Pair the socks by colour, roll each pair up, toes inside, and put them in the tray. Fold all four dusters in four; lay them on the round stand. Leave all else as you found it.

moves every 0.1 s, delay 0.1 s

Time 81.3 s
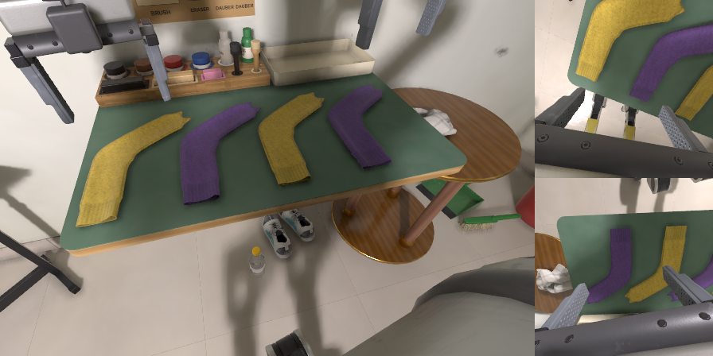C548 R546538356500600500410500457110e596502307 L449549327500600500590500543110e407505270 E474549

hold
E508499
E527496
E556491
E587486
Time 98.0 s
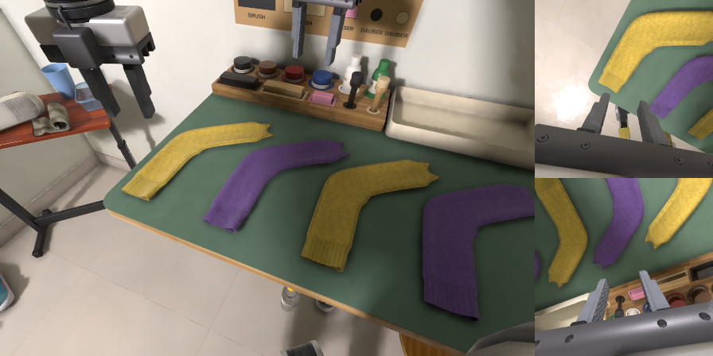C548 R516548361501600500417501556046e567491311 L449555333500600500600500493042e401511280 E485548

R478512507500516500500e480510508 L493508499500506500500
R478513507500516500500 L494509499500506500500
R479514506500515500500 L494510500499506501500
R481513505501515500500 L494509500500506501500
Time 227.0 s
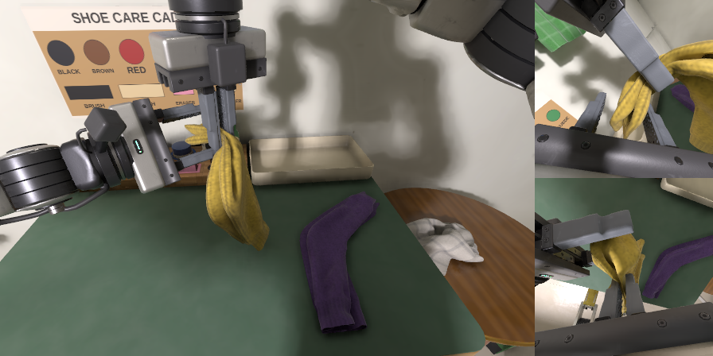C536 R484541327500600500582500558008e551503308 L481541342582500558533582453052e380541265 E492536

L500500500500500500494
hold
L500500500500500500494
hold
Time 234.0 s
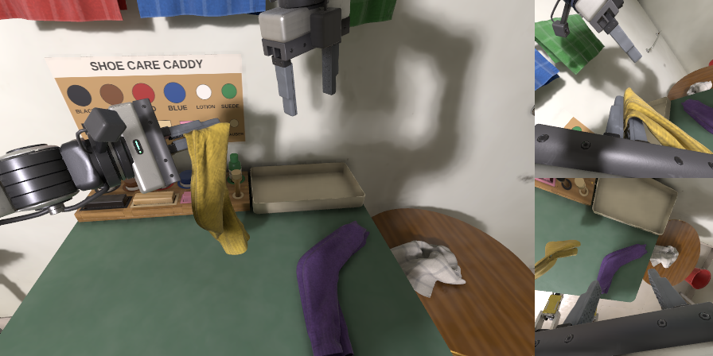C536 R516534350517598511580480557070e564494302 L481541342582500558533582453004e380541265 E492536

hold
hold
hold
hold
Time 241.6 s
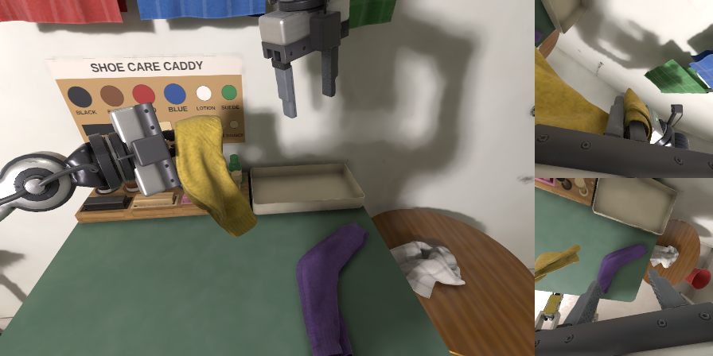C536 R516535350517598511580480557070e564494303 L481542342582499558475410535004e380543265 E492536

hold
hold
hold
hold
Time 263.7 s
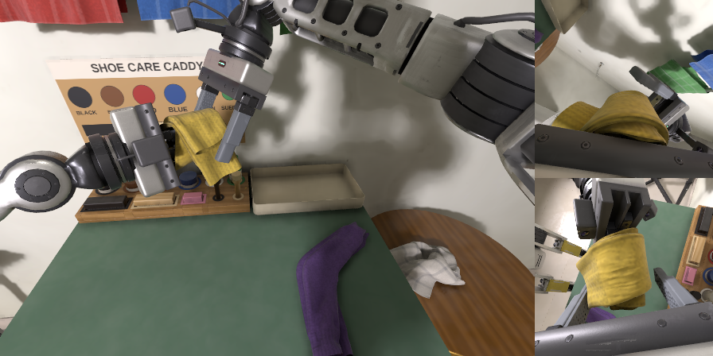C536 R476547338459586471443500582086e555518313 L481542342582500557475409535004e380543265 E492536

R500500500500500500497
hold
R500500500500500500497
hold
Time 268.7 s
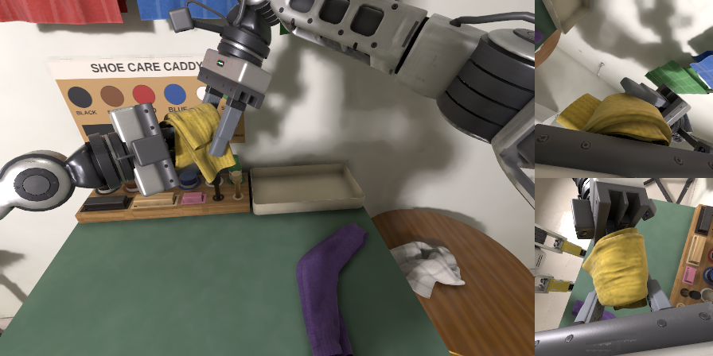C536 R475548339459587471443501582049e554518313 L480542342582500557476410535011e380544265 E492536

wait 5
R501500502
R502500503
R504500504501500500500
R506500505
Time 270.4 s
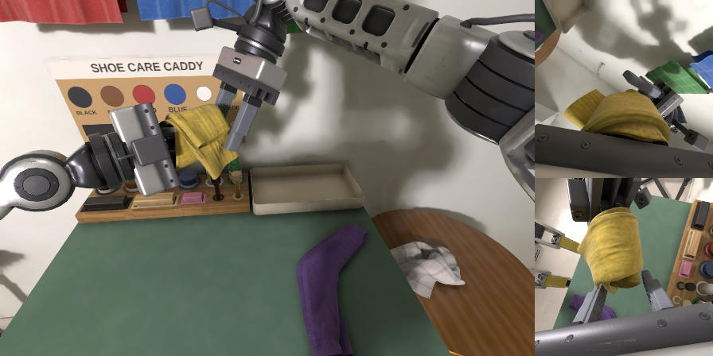C536 R481548343459587472442499582052e556518313 L481542342582500557476410535012e380543265 E492536

hold
hold
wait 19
R500499500500500500520 L500500500500500500497
R500498500501500498500
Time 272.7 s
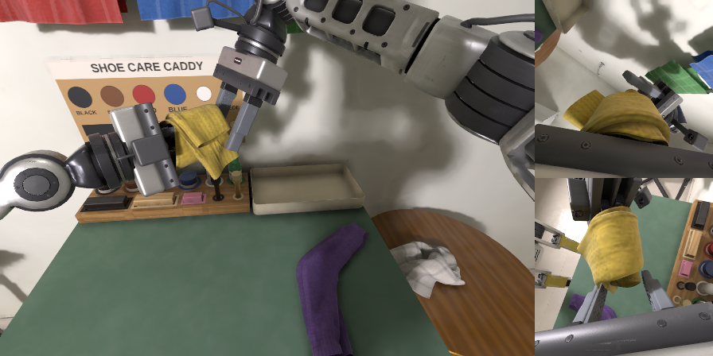C536 R481548343459587472442499582052e556518313 L481542342582500557476410535011e380543265 E492536

R501497500502500497500
R501496501503500495500
R502496501504500494500
R501496501505500493500
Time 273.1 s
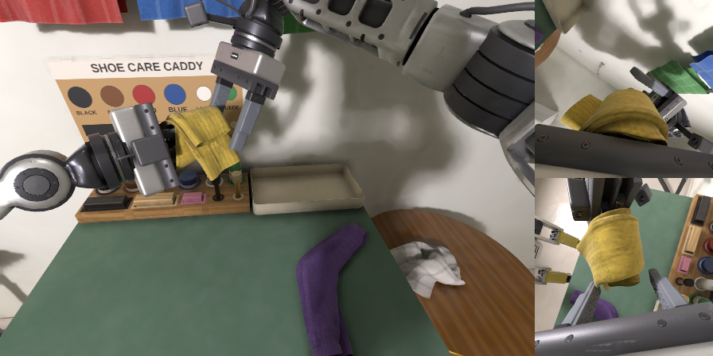C536 R481546343464590475442500582072e555516312 L481542342582500557476410535007e380543265 E492536

R501496501506500493500
R501497501506500493500
R502498501505500492500
R501499500505500492500
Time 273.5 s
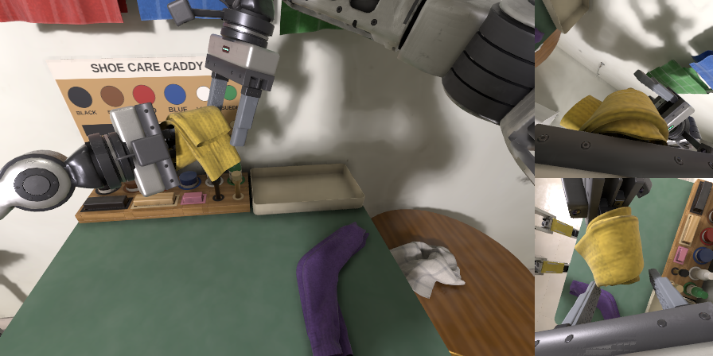C536 R482545344474595482442499582072e552512311 L481542342582500557476410535007e380543265 E492536

R501499500505500493500
R501499500505500493500
R501500500505500492500
R500500500505500492500
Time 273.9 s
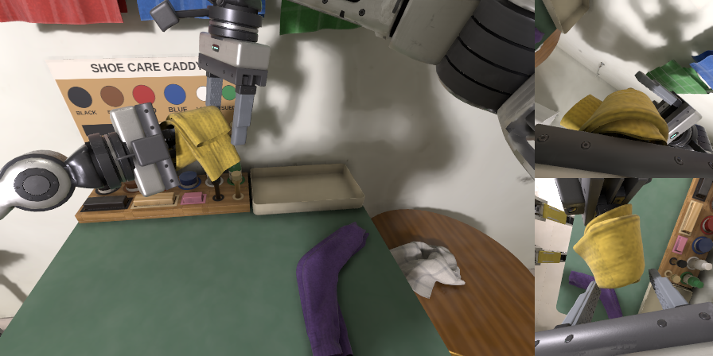C536 R482544344487599490442500582072e548508310 L481542342582500557476410535007e380543265 E492536

R499500499505500493500
R495501495504500495500
R491502493
R489503493
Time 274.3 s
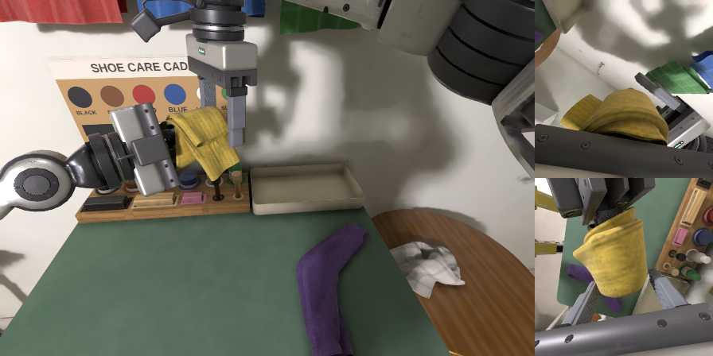C536 R480545342494600496442500582072e544506309 L481542342582500557476410535007e380543265 E492536

R491502494500500500500
R495501496
hold
hold
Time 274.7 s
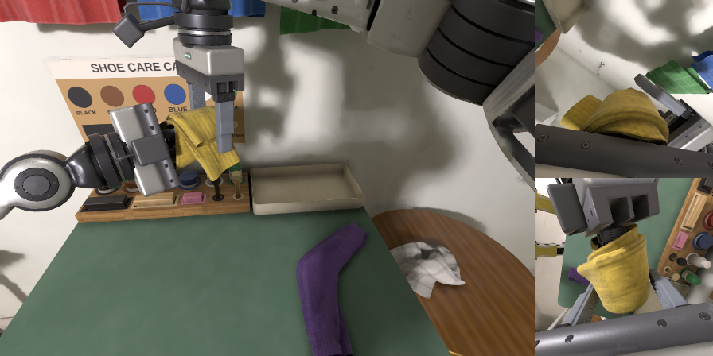C536 R478545340494600496442500582072e543506309 L481542342582500557476410535007e380543265 E492536

hold
R500500500500500500482
R501501500
hold
hold
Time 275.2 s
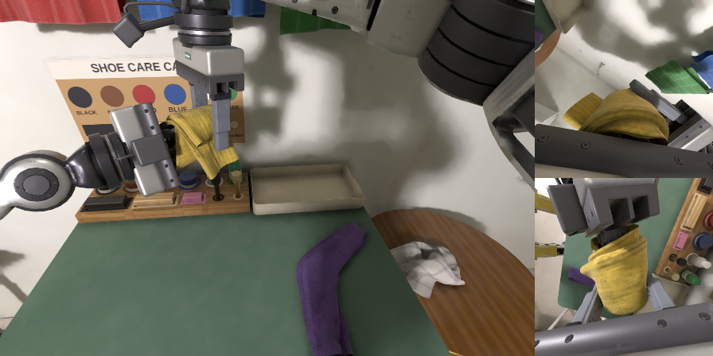C536 R478545340494600496442500582054e543506309 L481542342582500557476410535007e380543265 E492536

hold
hold
hold
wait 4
R500500500500500500497
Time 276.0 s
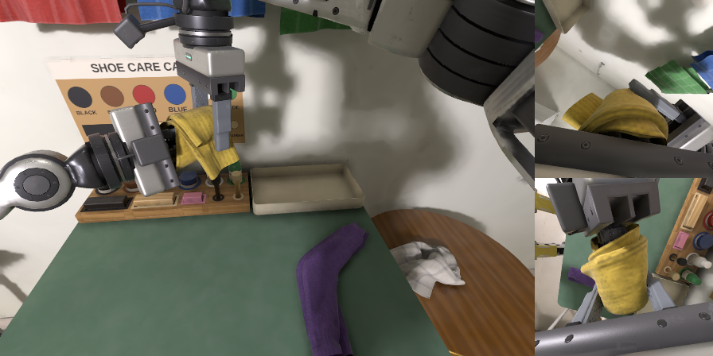C536 R478546340494600496442500582054e543506309 L481542342582500557476410535007e380543265 E492536

R500500500500500500496
hold
R500500500500500500497
hold
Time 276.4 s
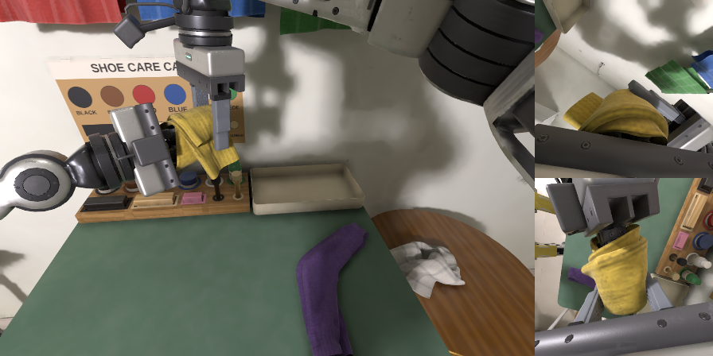C536 R478546340494600496442500582050e543506309 L481542342582500557476410535007e380543265 E492536

hold
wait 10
R501500501
R501500502
R501500503
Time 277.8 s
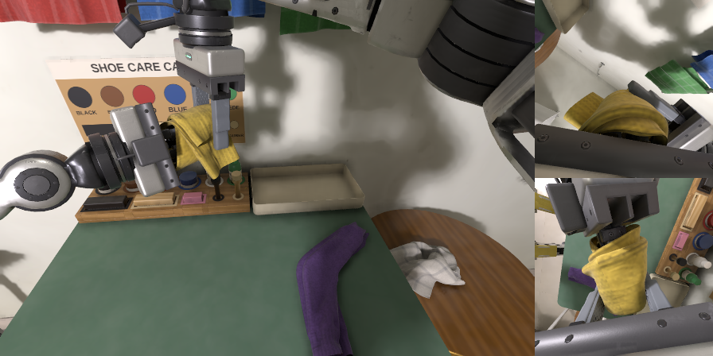C536 R478546340494600496442500582048e543506309 L481542342582500557476410535007e380543265 E492536

R502500503500500500497
R502500504500500500496
R502499504
R503500504
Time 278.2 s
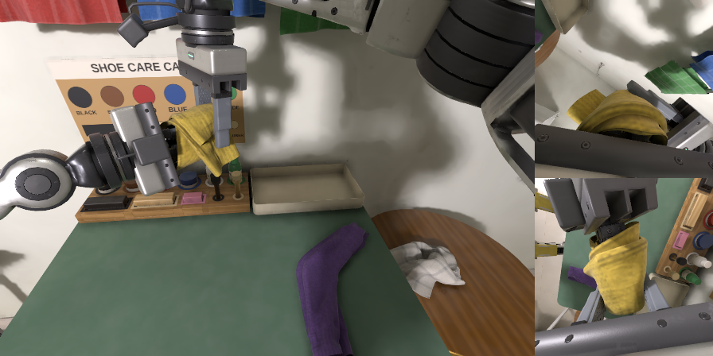C536 R478546341494600495442501582045e542506309 L480542343582500558476410535007e380543265 E492536

R503500504
R503500504 L501500498500500500500
R502500503
R503499503
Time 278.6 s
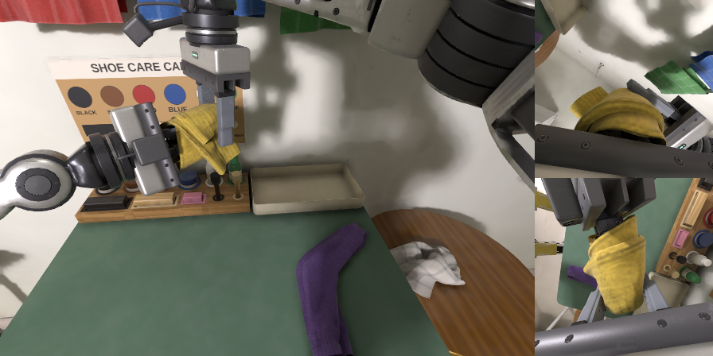C536 R479546342494600495442501582045e543507309 L480542343582500558475409535007e380542265 E492536

R503500503
R502500503501500500497
R502500503501500500496
R503499503
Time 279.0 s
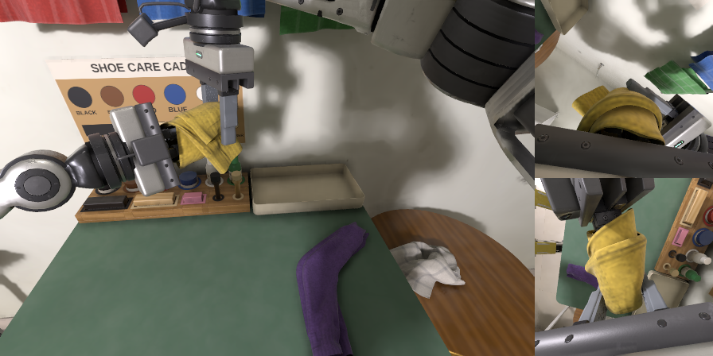C536 R481546343495600496442501581041e544507309 L480542343582500558475410535007e380542265 E492536

R503500502
R503500502500500500497
R502500502
R502500501500500500497
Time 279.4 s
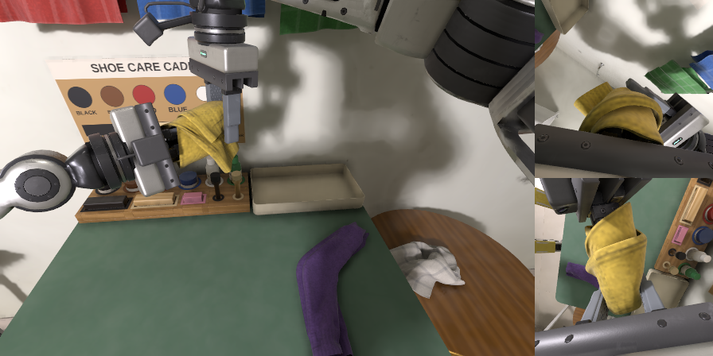C536 R482545344495600496442500582038e545507309 L481542342582500558475410535007e380541265 E492536

R503500501
hold
hold
R500500500500500500497
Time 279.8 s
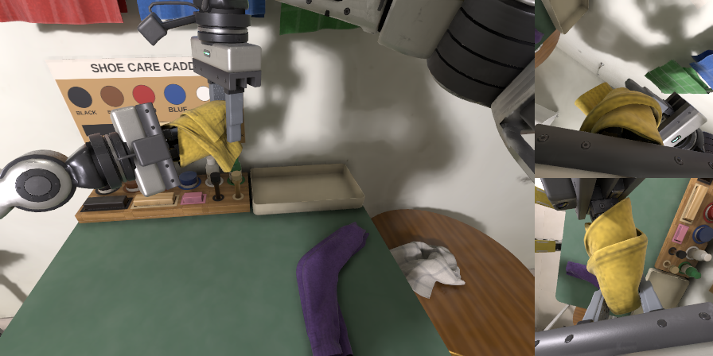C536 R483545344495600496442500582035e545507309 L481542342582500558476410535007e380541265 E492536

R500500500500500500496
L500500500
R499500500500500500497
hold
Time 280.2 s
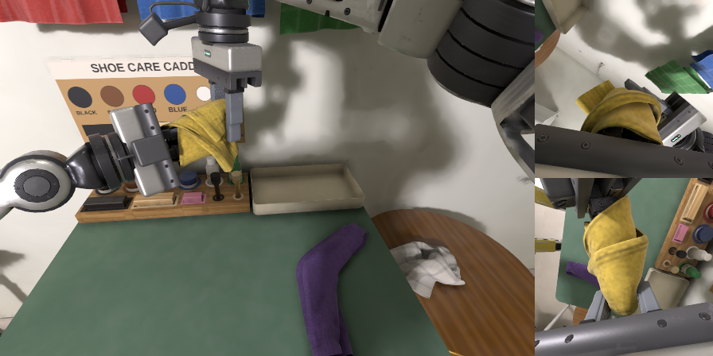C536 R483545344495600496442501582029e545507309 L481542342582500558476410535007e380542265 E492536

hold
hold
hold
hold
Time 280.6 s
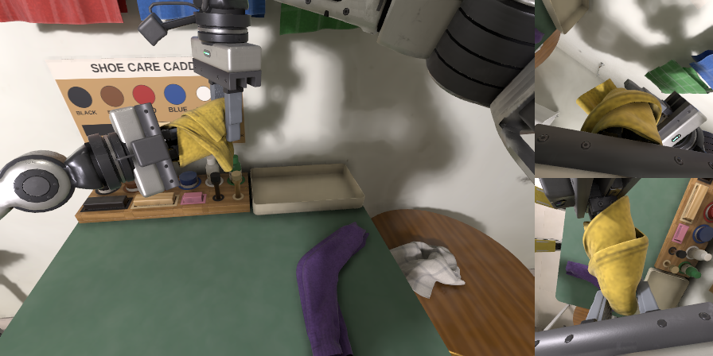C536 R483545344495600496442501582029e545507309 L480542342582500558476410535007e380542265 E492536

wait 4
R500500499500500500497
R500500499500500500508
hold
R499500500500500501497
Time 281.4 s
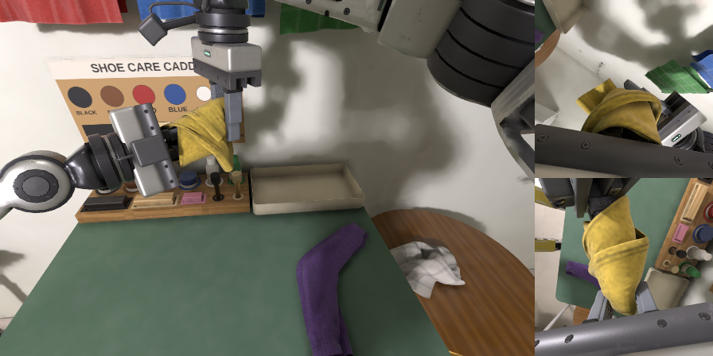C536 R483545344495600496442501582028e545507309 L481542342582500557476410535007e380542265 E492536

hold
R499500499500500500497
hold
R499500499500500500497
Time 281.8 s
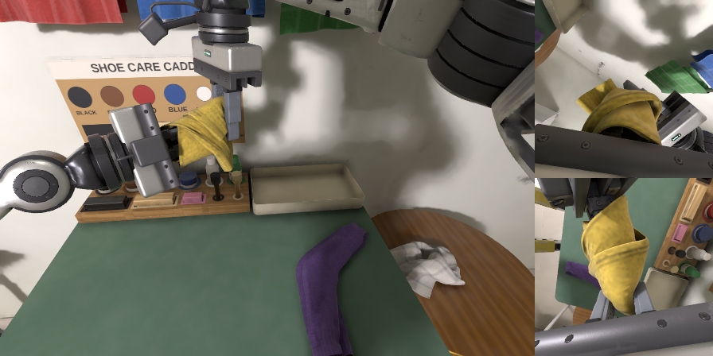C536 R483545345495600496443500582023e545507309 L481542342582500557476410535007e380542265 E492536

hold
R499500498500500500497
hold
R499500498500499500497
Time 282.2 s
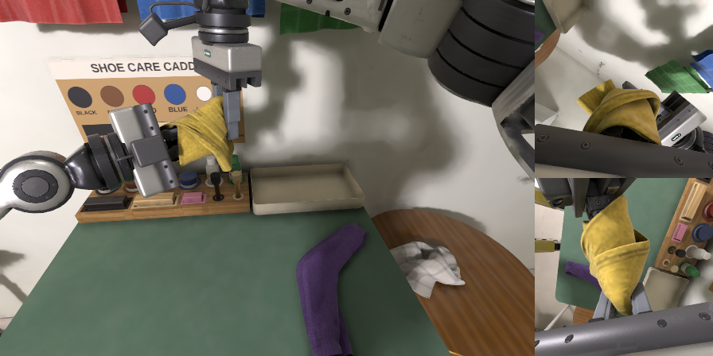C536 R483545345495600496443500582018e545507309 L481542342582500557476410535007e380542265 E492536

R499500499
R499500499499500501497
hold
R499500498500500500497
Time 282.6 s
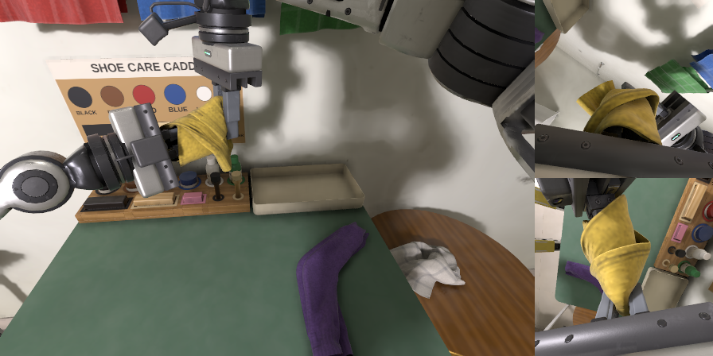C536 R483545345495600496443500582013e546507309 L481542342582500557476410535007e380542265 E492536

hold
R498500498500499500497
hold
hold
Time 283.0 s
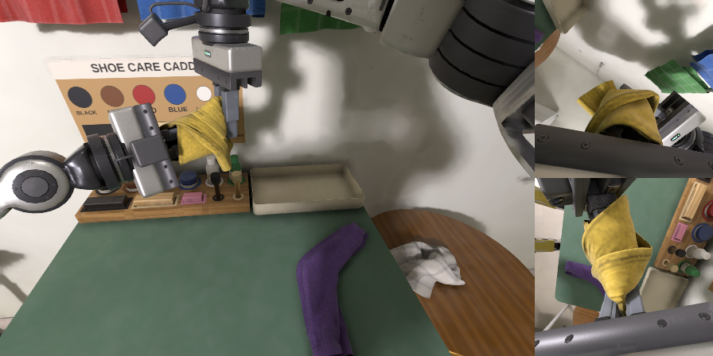C536 R483545345495600497443500582007e546506309 L480542342582500557476410535007e380542265 E492536

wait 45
R499500499499500501497
R500500500
R501500500
R501500500
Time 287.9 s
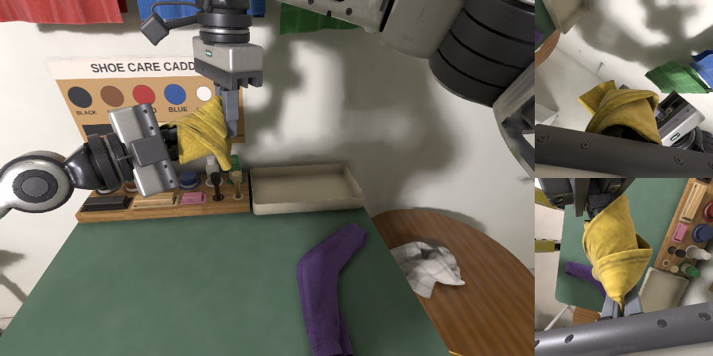C536 R483545345494600496443500582004e546507309 L480542342582500558475410535007e380542265 E492536

R501500500
R501500501
R502500501500499500505
R502500501
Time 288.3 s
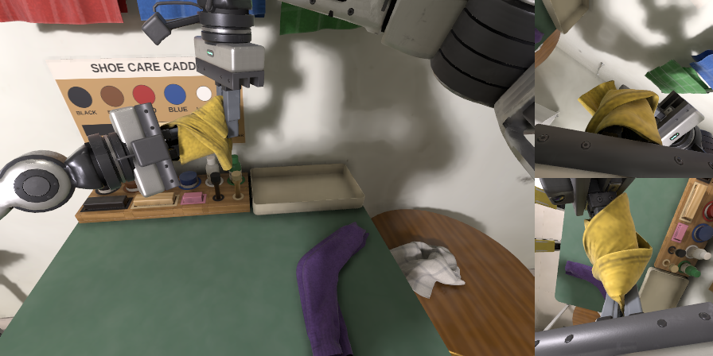C536 R484545345494600496442500581004e546507309 L481542342582500558475410535007e380542265 E492536

R502500501
R502500502
R502500502499500501500
R502500501
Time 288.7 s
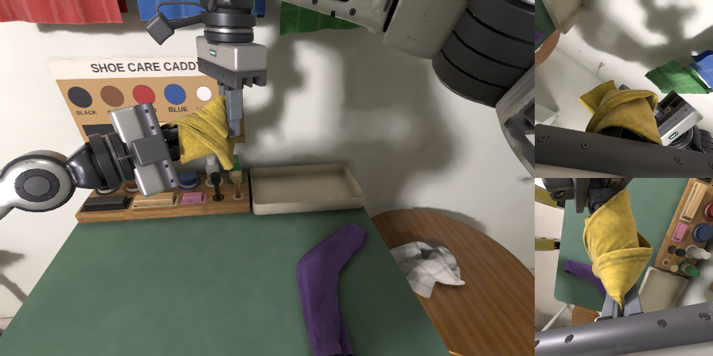C536 R484545345494600496442500581004e547507309 L481542342582500558476410535007e380542265 E492536

hold
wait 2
R499500499
R497500498501501499500
R496500498
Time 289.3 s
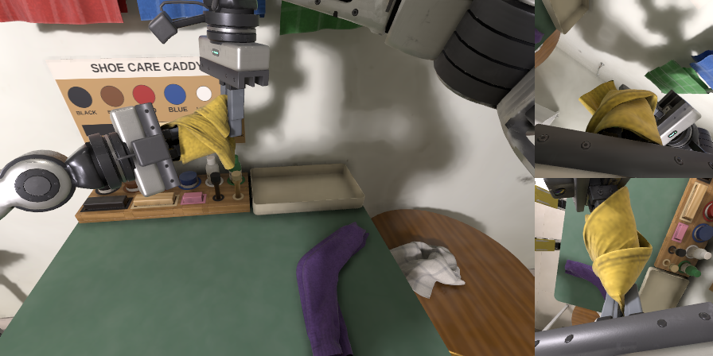C536 R485545345493600495442500581004e547507310 L481542342582500558476410535007e380542265 E492536

R496500498
hold
R499500499
hold
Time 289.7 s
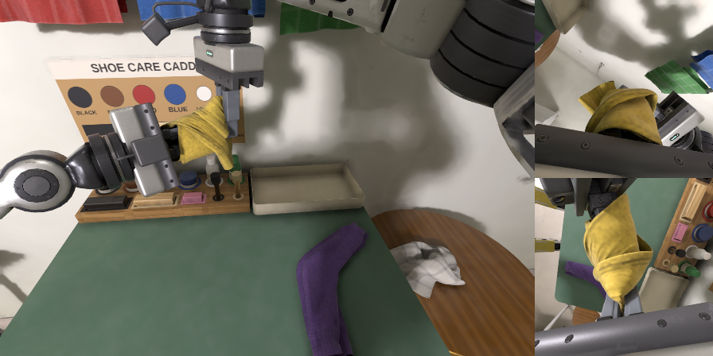C536 R483545345494600496443500582004e546507309 L480542342582500558476410535007e380542265 E492536

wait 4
R500500500500500500540
R501500500499500501540
R502500500497500503540
R503499500497501505523
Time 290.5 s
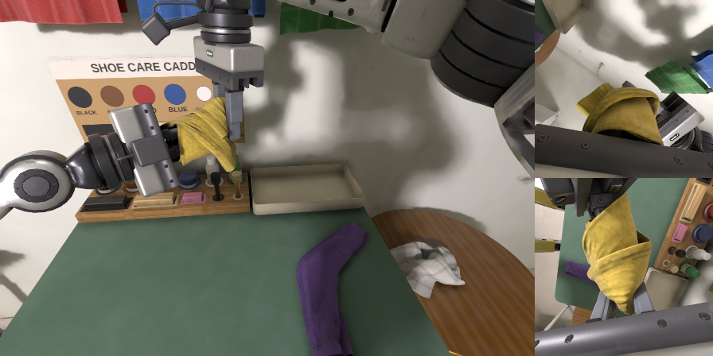C536 R484545345493600495442500582046e547507310 L481542342582500558476410535007e380542265 E492536

R504499501497501505500
R504499501496500505500
R504500502496500505500
R504500502496500505500e507501501
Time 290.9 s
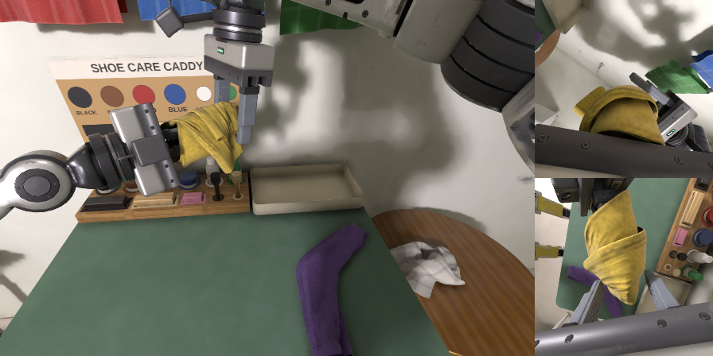C536 R485545345486599491443500582060e550509310 L481542342582500558476410535007e380542265 E492536

R505499502496500505500
R506499503497500505500
R506500504497500505500
R506500505496500505500
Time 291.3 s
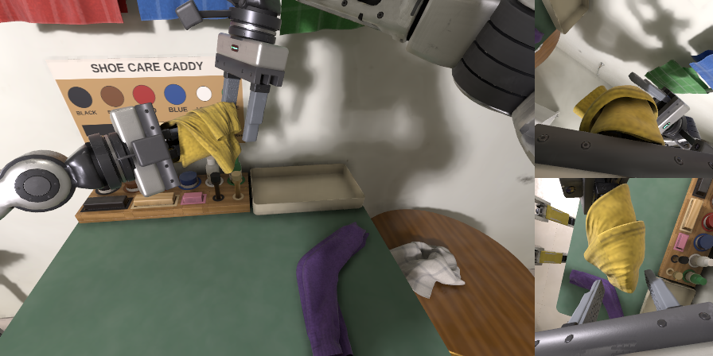C536 R487545346478596485443500582060e555510311 L481542342582500558476410535007e380542265 E492536

R506499506496500505500
R506499506497500505500
R505499505498500504500
R504500504498500502500
